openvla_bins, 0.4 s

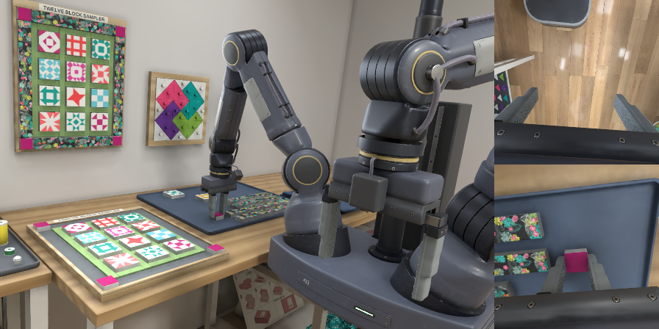R -95 153 1226, -9 98 20, -71 7 -70, 31. L 145 120 457, -9 98 20, 70 20 -69, 110. Base. Camera 421, 9 -98 -19

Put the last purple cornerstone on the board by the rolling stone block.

105 105 120 128 127 128 60 128 128 128 128 128 128 255 128 128 128
